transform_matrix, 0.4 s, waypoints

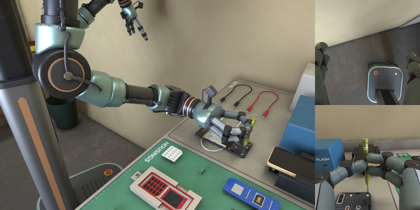R 333 -519 86, 31 -95 -3, -95 -31 1, 0, tips 0 -10 130, 12 6 131, -12 7 131. L 439 242 161, 37 0 -93, 0 -100 0, 126, tips 0 75 145, 12 -74 147, -12 -74 147. Base. Camera -73 -733 398, 47 72 -51, 84 -54 0
right matrix: 0.020 -0.951 0.307 0.333 -0.021 -0.307 -0.951 -0.519 1.000 0.013 -0.026 0.086; gripper: 0.000; thumb: 0.000 -0.010 0.130; index: 0.012 0.006 0.131; middle: -0.012 0.007 0.131
left matrix: 0.928 0.000 0.371 0.439 -0.001 -1.000 0.003 0.242 0.371 -0.003 -0.928 0.161; gripper: 0.126; thumb: 0.000 0.075 0.145; index: 0.012 -0.074 0.147; middle: -0.012 -0.074 0.147
base: 0.000 0.000 0.000

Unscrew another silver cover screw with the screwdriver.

right matrix: 0.020 -0.951 0.309 0.334 -0.020 -0.309 -0.951 -0.519 1.000 0.013 -0.026 0.082; thumb: 0.000 0.006 0.121; index: 0.012 -0.012 0.116; middle: -0.012 -0.012 0.113
left matrix: 0.928 0.000 0.371 0.440 -0.001 -1.000 0.003 0.242 0.371 -0.004 -0.928 0.161
